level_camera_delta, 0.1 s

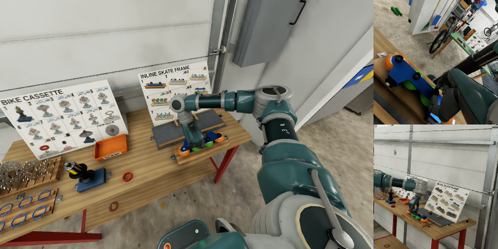R 43 522 338, 1 100 0, 56 0 -83, 7, tips 18 31 106, 18 61 108, 7 45 63, -10 42 56, -22 42 51. Base. Head -23 48. Camera 574, 0 74 67, 100 0 0

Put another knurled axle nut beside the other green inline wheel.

R500502501500513500493t500504498i501494497m500500500r500499501l500500500 B500500500 E501500
